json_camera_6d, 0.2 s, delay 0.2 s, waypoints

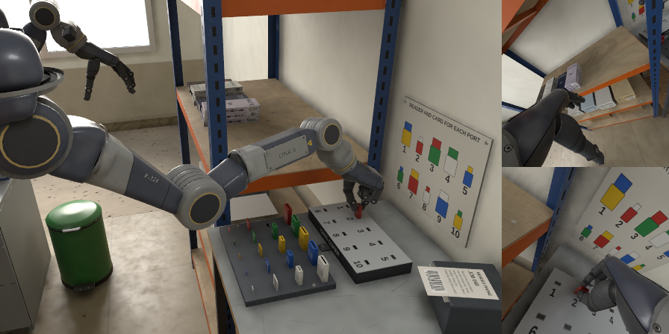R 255 91 1015, 2 87 49, 98 -11 16, 0, tips 16 36 124, 17 54 125, 6 45 63, -10 43 56, -22 42 51. L -373 -198 1142, 2 90 44, -85 24 -46, 96, tips 15 12 123, 21 -106 124, 4 -106 125, -13 -107 122, -28 -104 102. Base. Camera 583, -2 -90 -44
{"right": {"position": [0.255, 0.091, 1.015], "rotation": [-0.196, -0.482, 0.854, 0.980, -0.113, 0.161], "gripper": 0.000, "thumb": [0.016, 0.036, 0.124], "index": [0.017, 0.054, 0.125], "middle": [0.006, 0.045, 0.063], "ring": [-0.010, 0.043, 0.056], "little": [-0.022, 0.042, 0.051]}, "left": {"position": [-0.373, -0.198, 1.142], "rotation": [0.523, 0.369, -0.768, -0.852, 0.244, -0.464], "gripper": 0.096, "thumb": [0.015, 0.012, 0.123], "index": [0.021, -0.106, 0.124], "middle": [0.004, -0.106, 0.125], "ring": [-0.013, -0.107, 0.122], "little": [-0.028, -0.104, 0.102]}, "base": [0.000, 0.000, 0.000]}

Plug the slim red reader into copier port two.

{"right": {"position": [0.254, 0.105, 1.021], "rotation": [-0.195, -0.480, 0.855, 0.981, -0.106, 0.164], "gripper": 0.000, "thumb": [0.020, 0.059, 0.114], "index": [0.021, 0.033, 0.115], "middle": [0.006, 0.045, 0.064], "ring": [-0.010, 0.043, 0.056], "little": [-0.021, 0.041, 0.051]}, "left": {"position": [-0.372, -0.197, 1.142], "rotation": [0.523, 0.369, -0.768, -0.852, 0.243, -0.463], "gripper": 0.096, "thumb": [0.015, 0.012, 0.123], "index": [0.021, -0.106, 0.124], "middle": [0.004, -0.106, 0.125], "ring": [-0.013, -0.107, 0.122], "little": [-0.028, -0.104, 0.102]}, "base": [0.000, 0.000, 0.000]}
